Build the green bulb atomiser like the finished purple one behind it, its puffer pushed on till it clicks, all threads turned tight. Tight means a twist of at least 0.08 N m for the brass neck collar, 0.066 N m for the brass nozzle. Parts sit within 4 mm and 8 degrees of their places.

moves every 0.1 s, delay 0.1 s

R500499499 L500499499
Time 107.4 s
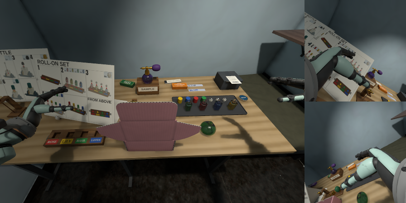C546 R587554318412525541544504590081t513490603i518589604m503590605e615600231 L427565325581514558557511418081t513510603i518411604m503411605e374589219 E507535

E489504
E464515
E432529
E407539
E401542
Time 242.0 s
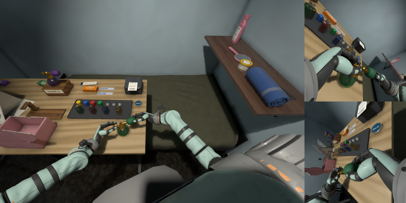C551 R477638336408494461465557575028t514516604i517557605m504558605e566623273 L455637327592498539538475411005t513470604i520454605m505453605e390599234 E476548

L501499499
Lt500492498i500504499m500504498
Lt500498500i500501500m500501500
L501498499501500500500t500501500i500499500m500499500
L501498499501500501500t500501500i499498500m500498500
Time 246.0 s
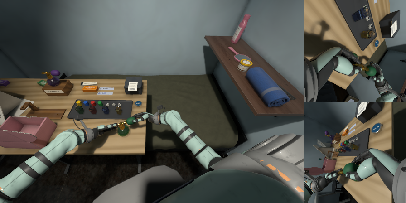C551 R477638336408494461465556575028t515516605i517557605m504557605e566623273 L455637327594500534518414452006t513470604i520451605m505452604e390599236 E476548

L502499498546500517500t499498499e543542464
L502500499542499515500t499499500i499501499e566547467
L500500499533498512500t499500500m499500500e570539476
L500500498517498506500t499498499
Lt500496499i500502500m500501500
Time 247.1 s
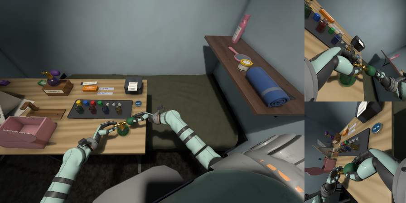C551 R477638336408494461465557575028t515516605i517557605m504557605e566623273 L455637326594501535534476409006t512469604i520451605m505451604e418621217 E476548

Lt500501500i500499500m500499500
L500499499501500500500t500502500i500499500m500498500
L500498499494500498500t500502500i500498500
L501498500479500492500t500502500i500498500m500498500e452478512
L500498499467500487500
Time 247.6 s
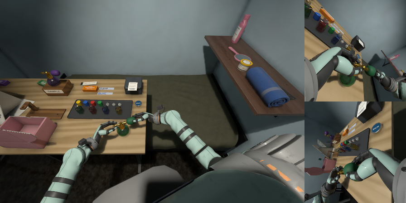C551 R477638336408494461465557575028t514516605i517557605m504557605e565623273 L455637326594501535534473410010t513472604i520449605m505449605e416620218 E476548

L498498499460500485500
L498498500454500483500t500501500i500499500m500498500
L499498500450500482500t500502500i500499500
L500498500449501482500i500499500
L500498500449501482500
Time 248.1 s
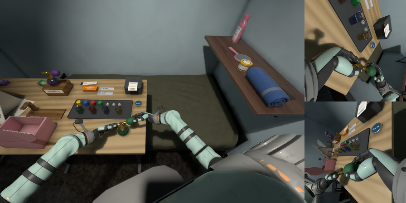C551 R477638336408494461465557575028t514516605i517557605m504557605e566623273 L455637327594499535515410458014t513474604i520447605m505447605e393603232 E476548

L500498500450501481500
L500497500450501481500
L500497500450502481500
L501496500463502486500
L502496500484501494500
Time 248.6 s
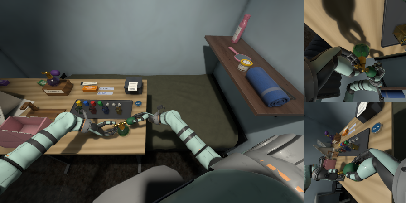C551 R477638336408495461465557575028t514516605i517557605m504557605e566623273 L455637327594500535481415550016t513475604i520446605m505446605e395591254 E476548

L501497499
Rt501527492
hold
hold
hold
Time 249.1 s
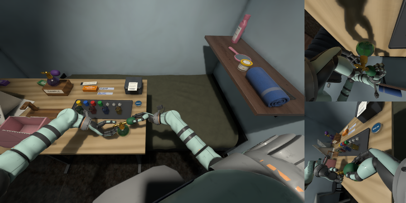C551 R477638336408494461465557575028t514516604i517557605m504558605e566623273 L455637327594500534478425562016t513475604i520446605m505446605e397590258 E476548

L501498499t500497500i500503500m500503500
L502498498501500500500t500496499i499502499m500502499
Lt502483495i498508498m500508497
L500498499501499500500t500498500i500502500m500502500
Lt501488496i499506498m500505498
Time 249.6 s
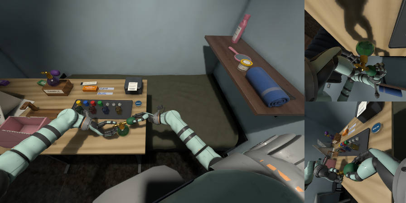C551 R477638336408494461465557575028t514516604i517557605m504558605e566623273 L455637327594500534478424561009t513471603i519449604m505449604e397590257 E476548

L500499499505500501500t503475487i498514494m499511494
L501499499521500508500t505468481i497517492m499515491
L500499498538500515500t504473485i498514494m499512494
L500499497547500518500t503474486m500512494
L500499497550500519500t501476488m502510496e494520459
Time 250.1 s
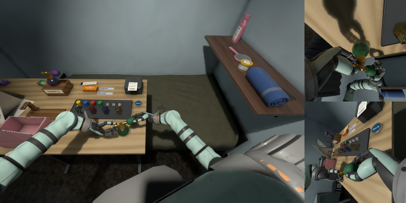C551 R477637336408494461465557575028t514516605i517557605m504557605e566623272 L455637327594500535487407535002t515467602i518452604m503453603e392592250 E476548

L500499497550500519500t497480490i498511495m501508496
L500499498551500519500t494485493i498508497m501505498
L500499498551500519500t492490496i498507498m501503499
L500499498550499518500t491493497i499505498m501501499
L501500498545499516500t491495498i499504499m501500500e532531470
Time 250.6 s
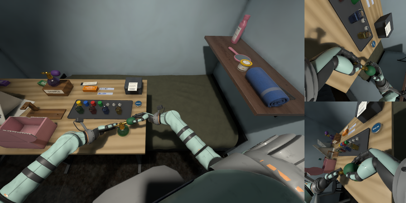C551 R477638336408494461465557575028t514516605i517557605m504557605e565623273 L456637327594501534520420444000t518466602i520451604m504454603e394605230 E476548

L501500499540499515500t493497499i499504499m501500500e556540471
L500500499533499512500t496498499m501500500e567538477
L500500499518499506500t498497499
Lt500497499i499503499
L500499499501499500500t501498499i499502499m500499500
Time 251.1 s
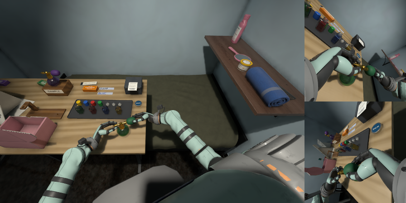C551 R477637336408494461465557575028t513516604i517557605m504558605e565623273 L455637326594501534533475409006t510469603i520451605m505451604e417620218 E476548

Rt504527492 Lm500499500
Lt501496499m500501500
Lt500497499m500501500
Lt500499500i500501500
L500498499501500500500t500501500i500499500m500499500
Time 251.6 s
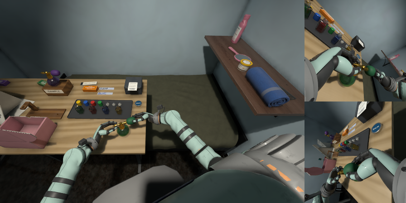C551 R477638336408494461465557575028t514516605i517557605m504558605e566623273 L456637326594501535534476409006t511469603i520450605m505451604e418621217 E476548

Lt500502500m500498500
L501498499495500498500t500503500i500498500m500497500
L501498500481501492500m500498500e456480511
L500498500469501488500e440467521
L498498499461500485500
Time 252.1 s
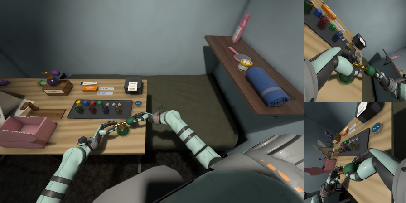C551 R477638336408494461465557575028t514516605i517557605m504558605e565623273 L456636327594500534532463413012t511472603i520448605m505448604e409617219 E476548

L498498499454500483500
L499499500450500482500
L500498500449500482500t501501500i500499500m500499500
L500497500449501481500t501502501
L500497500449501481500m500498501
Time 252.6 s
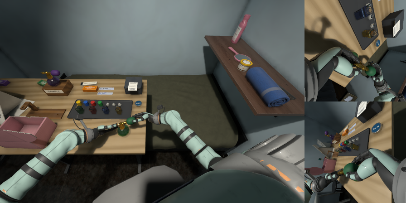C551 R477638336408494461465557575028t514516605i517557605m504557605e566623273 L455637326594500535509404474013t511473603i520448605m505448604e392600236 E476548

L501497500450501481500t501502501i500499500
L501497500450501481500
L501496500461501485500
L501496500482501492500
hold
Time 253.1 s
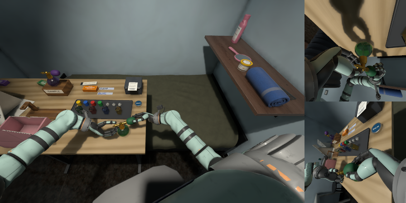C551 R477638336408494461465557575028t514516605i517557605m504557605e566623272 L455637326593500535478422559017t512475605i520446605m505446605e396591256 E476548

hold
L501498499
hold
hold
L501499499
L501499499
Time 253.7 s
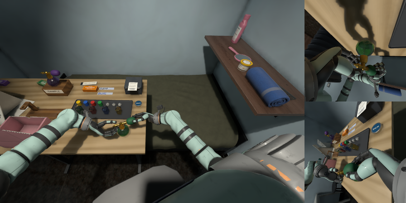C551 R477638336408494461465557575028t514516605i517557605m504557605e566623272 L455637327594499535477425561017t512475605i520446605m505446605e397591257 E476548

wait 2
L500498499500500501500t500496500i500504500m500504500
L499498499501500501500t501489497i499504499m500505498
Lt500498500i500501500m500502500
L500499499501500500500t501495498i500502499m500502499
L500499499501500501500t502486495i499508498m500507498
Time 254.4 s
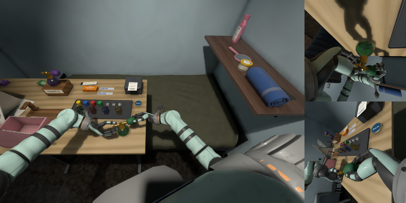C551 R477638336408494461465557575028t514516605i517557605m504557605e566623273 L455637327594500535477424561008t513470604i519449605m505450604e397590257 E476548

L500499499505500502500t503475488i498513495m499512494
L501499499521500508500t503473487i498513495m499513494
L500499498537500514500t503475488m499510495
L500499497546500518500t502478490i498510496m500508496
L500499498550499519500t502482492i498508497m501506497e494521458
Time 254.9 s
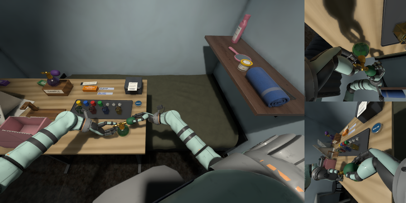C551 R477638336408494461465556575028t514516605i517557605m504557605e566623273 L455637327594500535487407535002t513467603i520452604m504453604e392592251 E476548

L500499498551500519500t500486494i498505498m501504498
L500500498551500519500t500489496i499504499m501502499
L501500498551500518500t499493497i499503499m501501499
L501499498550499518500t498495498i500503499m501501500
L501499499545499517500t497496498i499502499e532530471
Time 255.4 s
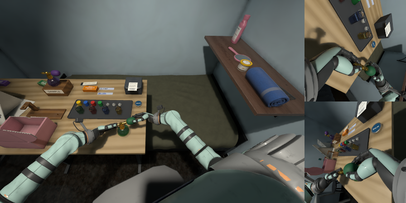C551 R477638336408495461465557575028t515516605i517557605m504557605e566623273 L455637327594500534520420444005t514468603i520450605m505452604e394605230 E476548

L501500499540499515500t498495498i499503499e556539473
L501500499533499512500t499491497i499505499m500505498e568537478
L500500498518498506500t500488496i499506498m500506497
Lt500486495
Lt500488496
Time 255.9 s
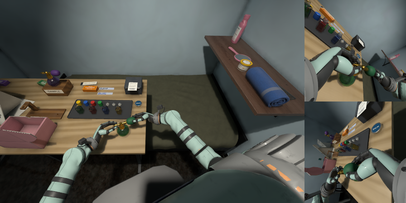C551 R477638336408494461465557575028t514516605i517557605m504557605e565623273 L455637326594501535534475409005t513468603i520451605m505451605e417621218 E476548

Lt499489496i499505498
Lt499490496i499504498m500505498
Lt499492497i499503499m500504499
L500499499501500500500t500496499i500502500m500502500
Rt501527492 Lt500501500i500500501m500500499
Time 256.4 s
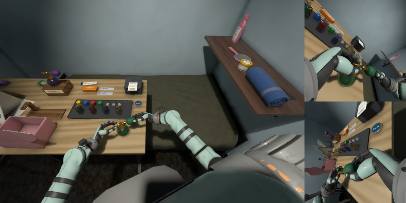C551 R477638336408494461465557575028t515516605i517557605m504557605e565623273 L455637327593500535534476409005t513469603i520451605m506451605e418621217 E476548

L500498499501500501500t500501500i500499500m500499500
L500498499500500500500t500502500m500498500
L501498500488501495500t500502500i500498499m500497500e471488506
L501498500473501490500
L499498499464500486500i500498500
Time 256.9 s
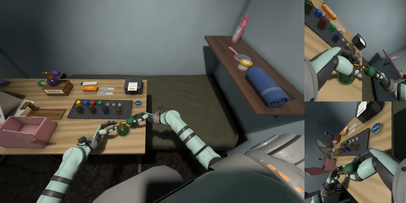C551 R477638336408494461465557575028t514516605i517557605m504558605e565623273 L456637327594500535532463413011t514472604i520449605m506448605e414619218 E476548

L498498499458500484500t500501500
L499498499452500482500t499502500m500499500
L500498500449500482500t499503501i500499501
L500498500449501482500
L500498500449501481500
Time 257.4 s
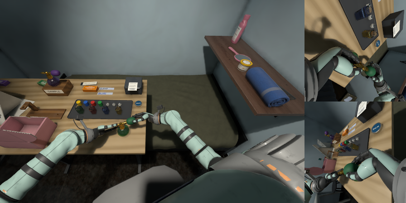C551 R477638336408494461465557575028t514516605i517557605m504558605e566623273 L455637327593500536510404474015t513474604i520447605m506447605e392602234 E476548

L500497500450501481500m500499501
L500497500450501481500
L501496500453501482500
L502496500472501489500
L502496500491501496500
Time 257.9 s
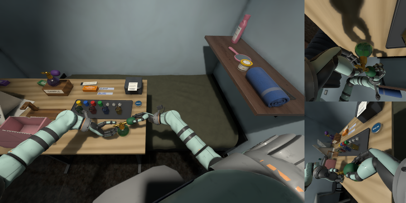C551 R477638336408494461465557575028t514516605i517557605m504558605e566623272 L455637327593501536478422558017t513475605i520446606m506446606e395591255 E476548

hold
L501497499500501499500
L501498499
hold
Lt500496500i500504500m500504500
Lt500494499i500503499m500503499
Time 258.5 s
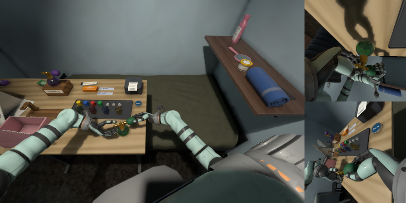C551 R477638336408494461465557575028t514516605i517557605m504558605e566623273 L455637327594500535477425562017t513475605i520446606m506446606e397590258 E476548

L501499498501500500500t501482494i499509497m499508496
Lt500496499i500503499m500502499
L500499499501500501500t501489496i499506498m499505498
Rt503527492 L500499499502500501500t502483493i498509497m500508497
L500499499505500502500t502481492
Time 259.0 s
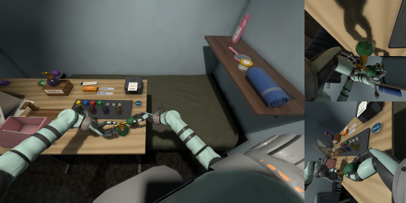C551 R477638336408494461465557575028t513516605i517557605m504558605e566623273 L455637327594500535478424561007t513470604i520451605m505450604e397590257 E476548

L500499498520500508500t502483493
L500499498537500514500t501484494i499507498e485511469
L500499497547500517500t501486495i499505498m499505498
L501499498550500519500t500488496i499504499m499504499
L501499498551499519500t499491497i499502499m500502500
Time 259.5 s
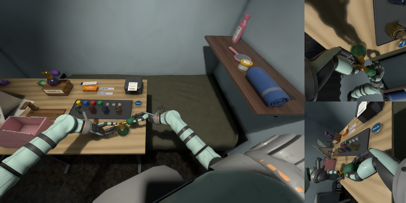C551 R477637336408494461465557575028t514516605i517557605m504557605e566623273 L455637327594500535494402517005t514469604i520453605m505452604e392594246 E476548

L501499498551499519500t499493498i500501500m500501500
L501499498551500519500t498495499i500501500m501500500
L501499498550500518500t498497499i500501500m500499500e526531465
L502499498545500516500t498498499i500501499e536532470
L502500499540499515500t499500499e559539472
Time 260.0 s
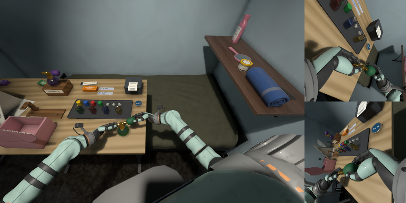C551 R477638336408494461465557575028t514516605i517557605m504557605e566623273 L456636326594500534525433430007t513469604i520450605m505450605e397608226 E476548

L500500499532498512500i500501500e568536479
L500500498518498506500t500497499i499502500m500501500
Lt501492498i499504499m500503499
Lt501489497i499506498m500505498
Lt501492498
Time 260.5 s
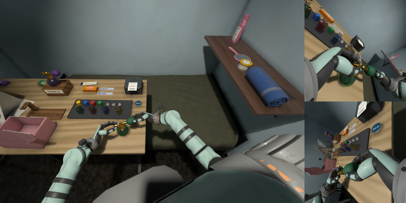C551 R477638336408494461465557575028t514516605i517557605m504558605e565623273 L455637326594500535534476409007t512469604i520450605m505450605e419621217 E476548

L500499499t500493498m500503499
Lt500495499i499504499
Lt500497499i499503499m500501500
Lt500498500i500501500
L500499499501500500500t500500499i500499500m500500499
Lt500501500i500499500m500499500
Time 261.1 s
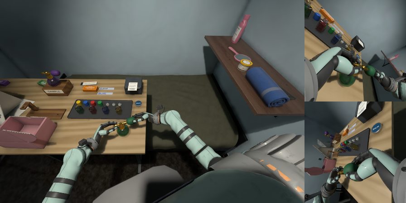C551 R477638336408494461465557575028t514516605i517557605m504557605e566623273 L456637326594500535534476409007t512470604i520450605m505451605e419621217 E476548

Lt500501500i500498500m500498500
L501498500488501496500t500502500i500498500m500497500e469488506
L501498500472501489500t500502500i500497500m500497500
L499498499462500485500
L498498499456500484500t500502500
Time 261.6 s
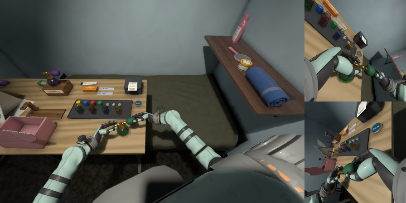C551 R477638336408494461465557575028t514516605i517557605m504557605e565623273 L456637327594499534531456416012t512472604i521448606m505448605e407616221 E476548

L499498499452500483500t500502500
L500498500450500482500t500502500
L500498500449500481500
L500497500449501481500i499500500
L500497500449502481500
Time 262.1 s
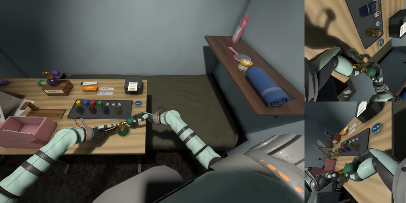C551 R477638336408494461465557575028t514516605i517557605m504557605e566623273 L455637327593499536505401485016t512474604i521446606m505447605e392599238 E476548

L500497500450502481500
L501496500455501483500
L502496500474501490500
L502497500492501496500
hold
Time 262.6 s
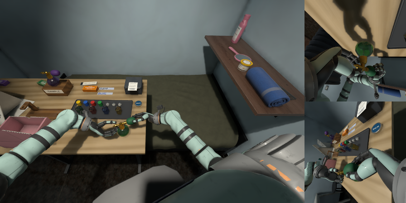C551 R477638336408494461465557575028t514516605i517557605m504557605e566623272 L455637327593501536477423560016t512475604i520446606m505447605e396591256 E476548

hold
hold
L500498499i500501500
L500498499500501500500t500498501i500503500m500502501
Lt501490497i500506498m500504498
L500498499501500500500t500499500i500503500m500501500
